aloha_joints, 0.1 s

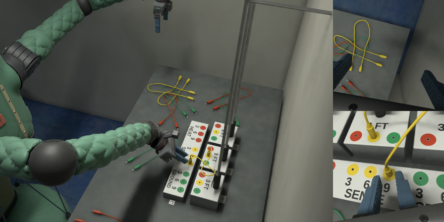R joints 112 11 -125 105 -132 49 100, 814 154 73, 68 23 -70, 33 -94 0, 23. L joints -32 87 59 105 94 -116 14, 539 720 302, 0 0 -100, 0 100 0, 110. Torso joints 509. Base. Camera 1032 -835 1249, -21 71 -68, 95 30 1
[-0.556, 1.516, 1.022, 1.834, 1.644, -2.026, 0.240, 1.00, 1.963, 0.191, -2.173, 1.837, -2.297, 0.864, 1.746, 0.20, 0.509, 0.000, 0.000, 0.000]

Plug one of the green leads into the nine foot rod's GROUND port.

[-0.556, 1.515, 1.022, 1.835, 1.644, -2.026, 0.240, 1.00, 2.025, 0.202, -2.174, 1.894, -2.213, 0.873, 1.710, 0.20, 0.509, 0.000, 0.000, 0.000]
